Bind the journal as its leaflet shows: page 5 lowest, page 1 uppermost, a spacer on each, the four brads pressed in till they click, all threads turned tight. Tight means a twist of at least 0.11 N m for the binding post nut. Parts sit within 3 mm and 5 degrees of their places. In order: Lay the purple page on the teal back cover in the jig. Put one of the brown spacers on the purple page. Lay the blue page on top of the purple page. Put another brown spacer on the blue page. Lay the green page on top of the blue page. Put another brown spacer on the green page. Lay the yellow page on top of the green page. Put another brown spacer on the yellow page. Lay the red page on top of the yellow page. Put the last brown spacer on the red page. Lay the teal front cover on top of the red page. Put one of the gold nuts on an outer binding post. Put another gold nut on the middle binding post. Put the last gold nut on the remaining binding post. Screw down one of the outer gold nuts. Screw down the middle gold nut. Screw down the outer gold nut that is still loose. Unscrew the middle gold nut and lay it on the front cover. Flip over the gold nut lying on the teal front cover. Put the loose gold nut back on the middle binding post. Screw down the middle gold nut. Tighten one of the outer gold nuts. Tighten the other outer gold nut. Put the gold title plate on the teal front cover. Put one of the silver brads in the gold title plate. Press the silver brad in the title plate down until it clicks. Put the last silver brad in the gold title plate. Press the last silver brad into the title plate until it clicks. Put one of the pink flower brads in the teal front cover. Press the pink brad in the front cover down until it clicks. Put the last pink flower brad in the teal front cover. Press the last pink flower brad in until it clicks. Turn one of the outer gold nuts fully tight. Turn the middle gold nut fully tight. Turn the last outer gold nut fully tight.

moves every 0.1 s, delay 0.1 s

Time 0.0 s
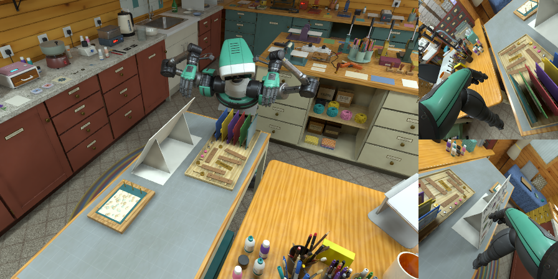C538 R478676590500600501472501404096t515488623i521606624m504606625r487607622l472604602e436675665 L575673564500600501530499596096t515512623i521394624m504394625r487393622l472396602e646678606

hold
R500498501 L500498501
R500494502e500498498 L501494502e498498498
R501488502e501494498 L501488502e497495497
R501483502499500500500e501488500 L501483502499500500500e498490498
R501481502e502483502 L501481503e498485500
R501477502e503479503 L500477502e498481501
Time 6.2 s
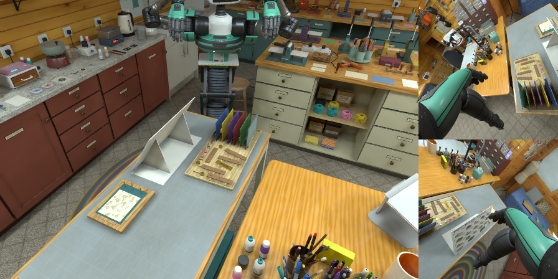C538 R468600588500600501500501400096t515488623i521606624m504606625r487607622l472604602e413601660 L568597592500600500501500600096t515512623i521394624m504394625r487393622l472396602e609608655

B491444551
B491441552
B491439553
B492437556
B491438555
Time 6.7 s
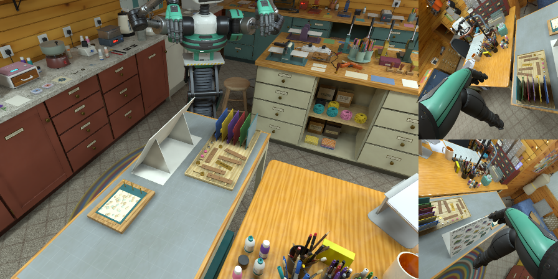C538 R465601582499600501518501402096t515488623i521606624m504606625r487607622l472604602e395601648 L562599603500600501483499599096t515512623i521394624m504394625r487393622l472396602e591608677

B489438555
B489438555
B490438555
B491438554
B491439554
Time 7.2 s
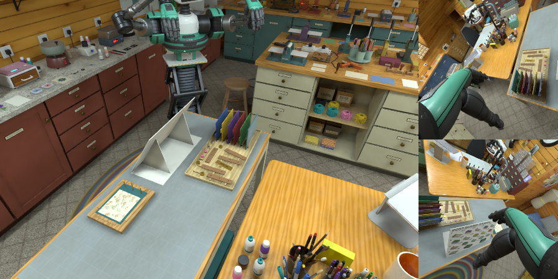C538 R460599584499600500535500406096t515488623i521606624m504606625r487607622l472604602e378600630 L553597622500600499466500594096t515512623i521394624m504394625r487393622l472396602e567608697

B491439554
B489437554
B489439553
B491443551
B492445550
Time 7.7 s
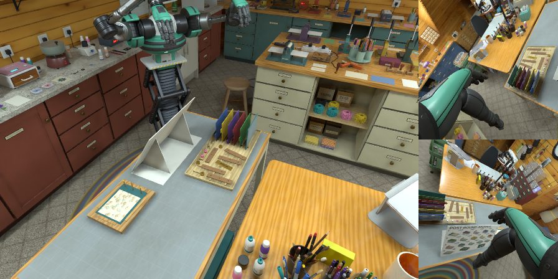C538 R452600578500600500553500416096t515488623i521606624m504606625r487607622l472604602e371599609 L535596634500600500448500585096t515512623i521394624m504394625r487393622l472396602e540609712

B493447548
B493448547
B492450544
B491452542
B492455540
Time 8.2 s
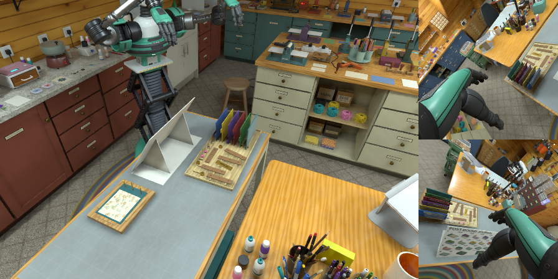C538 R452600572499600500567501426096t515488623i521606624m504606625r487607622l472604602e364599590 L524597641500600500434500575096t515512623i521394624m504394625r487393622l472396602e514609720

B493458538
B494460536
B494463532
B494466530
B494470526
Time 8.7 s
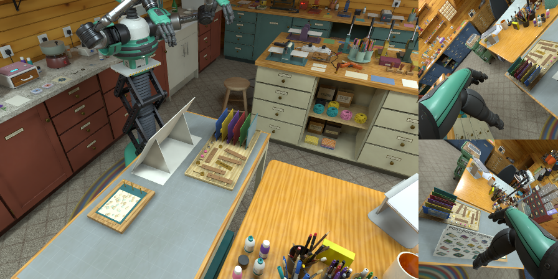C538 R451600569499600500576501435096t515488623i521606624m504606625r487607622l472604602e361599575 L514597646500600500425500566096t515512623i521394624m504394625r487393622l472396602e493609723

B495474524
B496478520
B496481517
B497484514
B498488511
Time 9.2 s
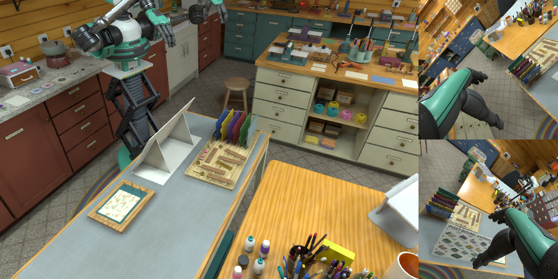C538 R450600566499600500581501441096t515488623i521606624m504606625r487607622l472604602e360599565 L506597648500600500420500560096t515512623i521394624m504394625r487393622l472396602e480609723

B499492507
B499496503
B499497503
B499495505
B499490510
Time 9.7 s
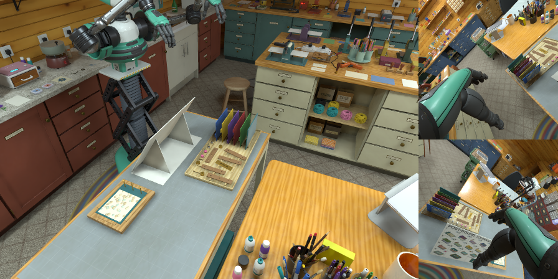C538 R449600565499600500582501443096t515488623i521606624m504606625r487607622l472604602e360599562 L504597649500600500419500558096t515512623i521394624m504394625r487393622l472396602e476609723

B499484515
B499478521
B498472525
B498468530
B498463535
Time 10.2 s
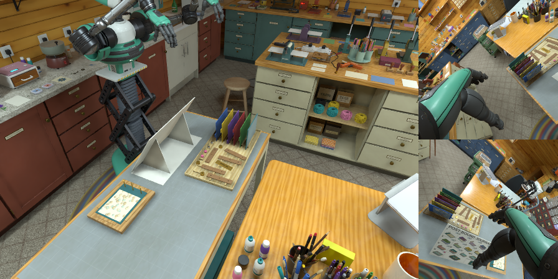C538 R451600564499600500585501448096t515488623i521606624m504606625r487607622l472604602e361599555 L500597650500600500415500553096t515512623i521394624m504394625r487393622l472396602e467609723

B498459540
B498454543
B498451546
B498447550
B498444553
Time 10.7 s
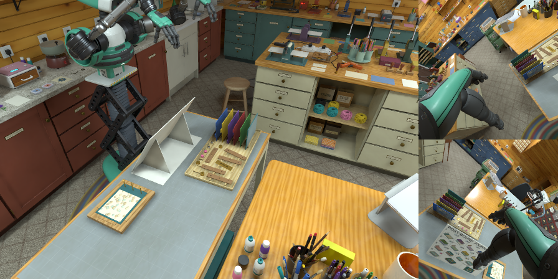C538 R453600560499600500592501460096t515488623i521606624m504606625r487607622l472604602e366599538 L490597652500600500409500541096t515512623i521394624m504394625r487393622l472396602e448609719

B498442555
B498440557
B498438559
B498437560
B498436560
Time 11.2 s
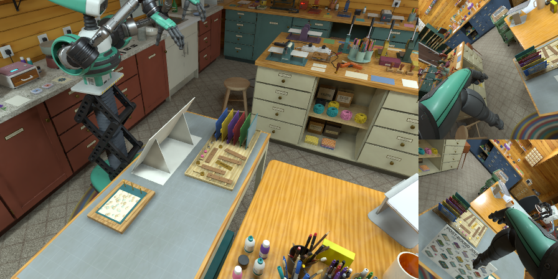C538 R457600554499600500598501479096t515488623i521606624m504606625r487607622l472604602e376599516 L476597652500600500403500523096t515512623i521394624m504394625r487393622l472396602e422609709

B498436561
B498436561
B498438560
B498439558
B498441556
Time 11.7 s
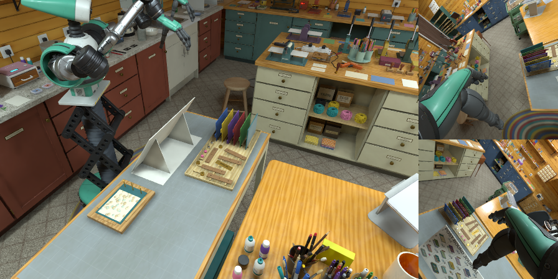C538 R463600549499600500600501498096t515488623i521606624m504606625r487607622l472604602e391599495 L462597649500600500400500504096t515512623i521394624m504394625r487393622l472396602e396609693

B497443554
B497446551
B498449548
B498453545
B498457541
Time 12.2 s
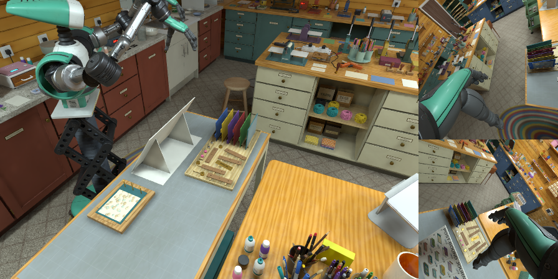C538 R469600545500600500598500518096t515488623i521606624m504606625r487607622l472604602e409599479 L449597642500600500401500483096t515512623i521394624m504394625r487393622l472396602e376609675

B498461537
B498465533
B498470528
B498476523
B499481518
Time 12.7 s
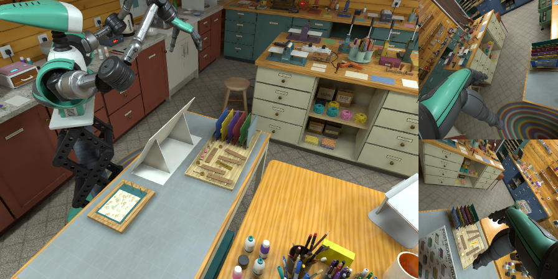C538 R474600543499600500595501530096t515488623i521606624m504606625r487607622l472604602e422599471 L441597637500600500404500471096t515512623i521394624m504394625r487393622l472396602e365609660

B499487513
B499492508
hold
hold
hold
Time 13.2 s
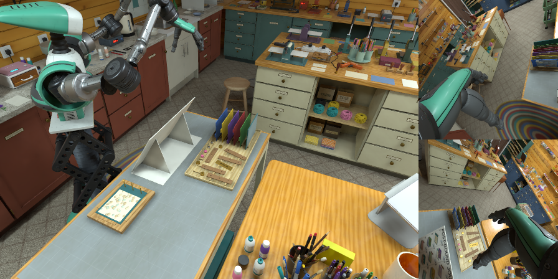C538 R476600543499600500594501534096t515488623i521606624m504606625r487607622l472604602e426599468 L439597636500600500406500467096t515512623i521394624m504394625r487393622l472396602e362609656

hold
hold
hold
hold
Ri501500500r500495501
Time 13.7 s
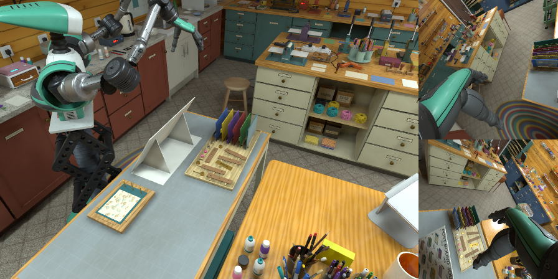C538 R475600543500600500594501534096t515488623i521606624m504606625r487607622l472604602e426599468 L439597636500600500406500467096t515512623i521394624m504394625r487393622l472396602e362609656

Rm501500500r500472499l501485506
Ri502500500m502500500r501440477l505454502
Rr502442452l507437477
Rr505468448l506454454
Rr502494469l504483458
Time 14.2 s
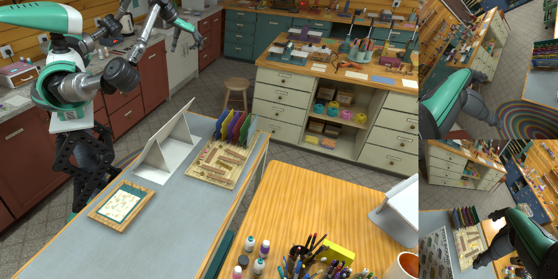C538 R475600543500600500594501534096t515488623i523605624m506606625r488547598l474556603e426599468 L439597636500600500406500467096t515512623i521394624m504394625r487393622l472396602e362609656

Rr500500489l501499481
Rl500502495
R499502503502501501500t500504501i500493501m500496500r500500499l501501497
R499506511508503505500t500510501i500487501m500490500r500500499
R498509519514505508500t500511501i501486501m500488500
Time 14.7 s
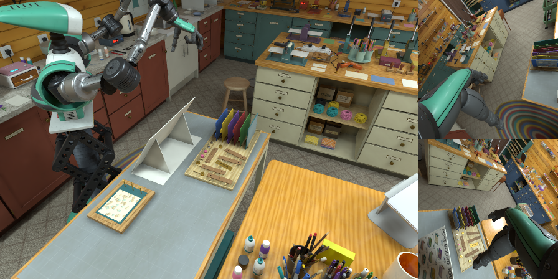C538 R475600544499600500594501534096t515489623i523603625m506605625r490540567l478539561e426600468 L439597636500600500406500467096t515512623i521394624m504394625r487393622l472396602e362609656

R498510523516507510500t500512500i501489500m500488500
R497509522516507511500t500512500i500489500m500488500
R497508522516507511500t500513500i500489500m500488500
R497507521516507511500t500513500i500489500m501488500
R497507520515507511500t500512500i500488500m501488500
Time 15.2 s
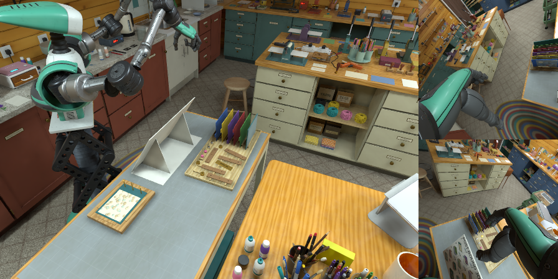C538 R473604555484595526596510525061t515508624i524583626m506586625r490540566l479539560e428604470 L439597636500600500406500467096t515512623i521394624m504394625r487393622l472396602e362609656

R497506517513506510500t500510500i500488500m500488500
R498504510507504506500t500509500i500488500m500488500
Rt500509500i500494500m500489500
Rt500509500i500496500m500495500
Rt500503500m500497500
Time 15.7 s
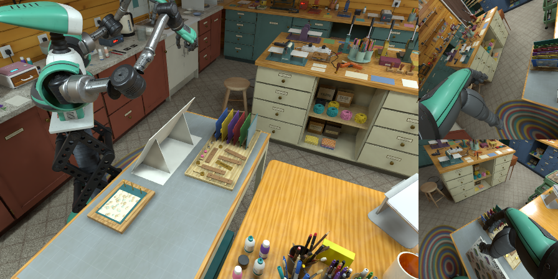C538 R472606562474587543596519519027t515524624i524565626m507567626r490540566l479539560e430607472 L439597636500600500406500467096t515512623i521394624m504394625r487393622l472396602e362609656

Rt500501500
Rt500506498i499496498m500495498r500500499l500500499
Rt500501500i500499500m500499500r499500500l500499500
R499502500t500504499i500498499m500498499l500499500
Rt501511497i499495499m499495498r500501498l500500498
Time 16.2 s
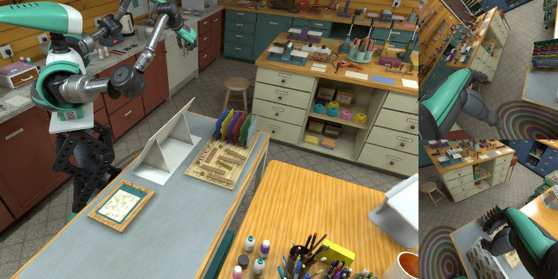C538 R472605562474587543596519519016t515531624i524562625m507562625r490540566l479539559e430607472 L439597636500600500406500467096t515512623i521394624m504394625r487393622l472396602e362609656

Rt500499500i500501500m500501500r500501500l500501500
R500501500r500500501l500500501
hold
Rm500502501
R499501501501500500500
R499501503503501502500
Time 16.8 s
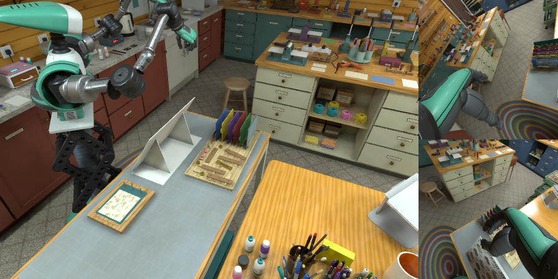C538 R472606562474587543596519519018t515530624i524563625m506563625r490540566l478539560e430607471 L439597636500600500406500467096t515512623i521394624m504394625r487393622l472396602e362609656

R499502506505502504500
R498503510507504507500e500500501
R497503514510505510500e500499501
R497502518513507513500e500500501
R497502521516509516500e501501502
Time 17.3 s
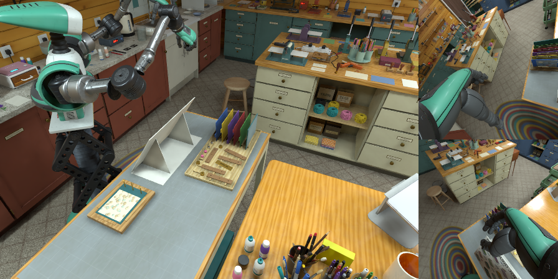C538 R471606567469580552595526516018t515530624i524563625m506564625r490540566l478539560e430608472 L439597636500600500406500467096t515512623i521394624m504394625r487393622l472396602e362609656

R496502523518511520500e502503503
R497500524520513524500e501503501
R498498525522514528500e502506502
R501496525523516532500e501505501
R503494525524518536500e503506504
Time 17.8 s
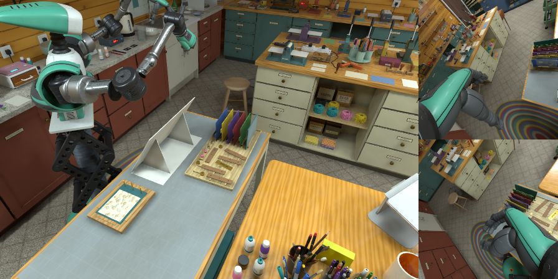C538 R469604579458545579582556511018t515530624i524563625m506564625r490540566l478539560e430610472 L439597636500600500406500467096t515512623i521394624m504394625r487393622l472396602e362609656

R507494523524519541500e502507503
R511493520525520546500e501506501
R518496516525521550500e501507503
R523496512525522554500e502508501
R529500508525521558500e503509504
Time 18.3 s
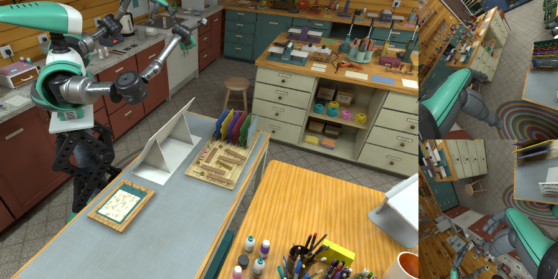C538 R474598591479483596529593522018t515530624i524563625m506564625r490540566l478539560e431614473 L439597636500600500406500467096t515512623i521394624m504394625r487393622l472396602e362609656

R534505504525521561500e501509501
R538510500525521563500e502508503
R541519495526521565500e502510502
R543525490527521566500e502509502
R543533487528520567500e500509500
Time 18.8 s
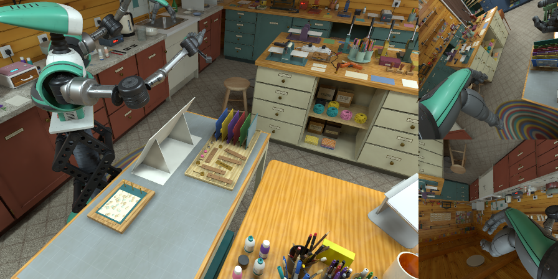C538 R494600593550462578451562562018t515530624i524563625m506564625r490540566l478539560e432619474 L439597636500600500406500467096t515512623i521394624m504394625r487393622l472396602e362609656

R542539484530520566500
R540545481531521565500
R536551479531522563500
R532554477532523560500
R527557476533524557500e500509501
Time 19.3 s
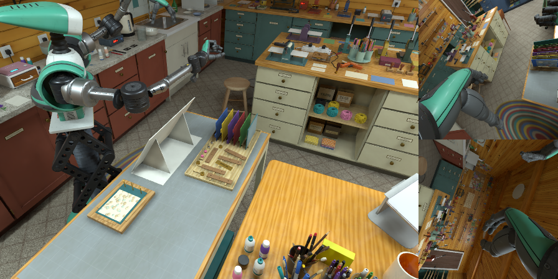C538 R516622584587520545464463586018t515530624i524563625m506564625r490540566l478539560e433624474 L439597636500600500406500467096t515512623i521394624m504394625r487393622l472396602e362609656

R522558474532525553500e500508500
R518557473531526549500e500506500
R514558473530527545500e499506499
R510554473528528541500e500505501
R506552474526528537500e500504501
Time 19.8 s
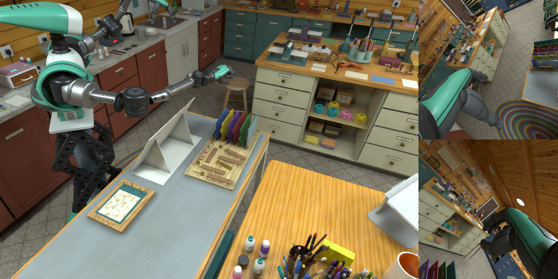C538 R527652571559571537552431550018t515530624i524563625m506564625r490540566l478539560e432630475 L439597636500600500406500467096t515512623i521394624m504394625r487393622l472396602e362609656

R503549474523528533500e500504501
R500546475520527528500e500504501
R498541477518525524500e500503500
R496537479515523521500e500502500
R495533481512521518500e500503501
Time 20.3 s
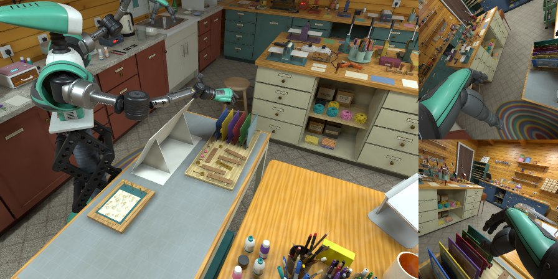C538 R528675560535582545592461498018t515530624i524563625m506564625r490540566l478539560e432633475 L439597636500600500406500467096t515512623i521394624m504394625r487393622l472396602e362609656

R495526484510518514500e500501500
R496520488508514511500
R496516491505510508500
R498509494503507505500
R499505497
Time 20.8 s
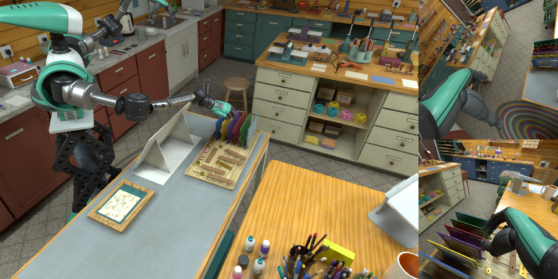C538 R525689551528582551592492462018t515530624i524563625m506564625r490540566l478539560e432635475 L439597636500600500406500467096t515512623i521394624m504394625r487393622l472396602e362609656

R500502499500501501500
hold
hold
R499503500
R499513500
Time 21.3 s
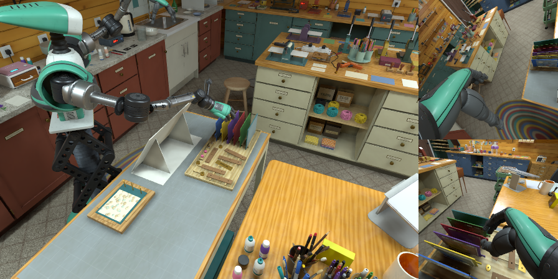C538 R525690550527582550591495459018t515530624i524563625m506564625r490540566l478539560e432635475 L439597636500600500406500467096t515512623i521394624m504394625r487393622l472396602e362609656

R499525500
R500531500e500509507
R500530500e500508508
R500519500
R499509500
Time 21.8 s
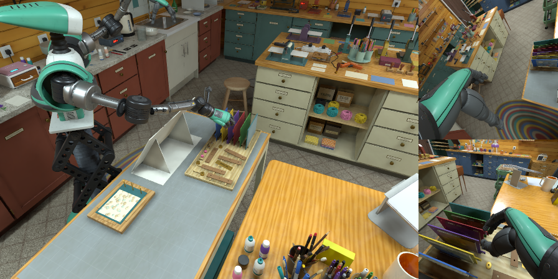C538 R525702551527582551591495459018t515530624i524563625m506564625r490540566l478539560e432639478 L439597636500600500406500467096t515512623i521394624m504394625r487393622l472396602e362609656

hold
R500501500
hold
hold
R503511508500499500500
R505521515
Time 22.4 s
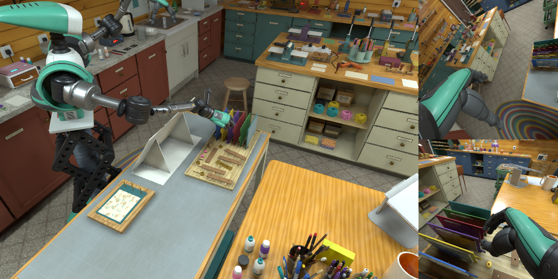C538 R525703551527582551591495459018t515530624i524563625m506564625r490540566l478539560e432640478 L439597636500600500406500467096t515512623i521394624m504394625r487393622l472396602e362609656

R506525517500499500500
R506521513
R506518510
R505515509
R503510505500500500500t500500501
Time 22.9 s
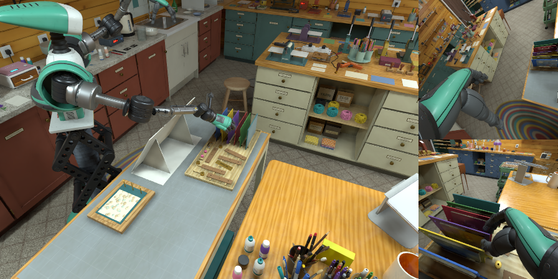C538 R528713558527582551592495460018t515530624i524563625m506564625r490540566l478539560e431646490 L439597636500600500406500467096t515512623i521394624m504394625r487393622l472396602e362609656

hold
hold
Rt500502500i500498500m500497500
Rt500505500i500496500m500495500
Rt500505500i500496500m500495500
Rt500505500i500496500m500495500
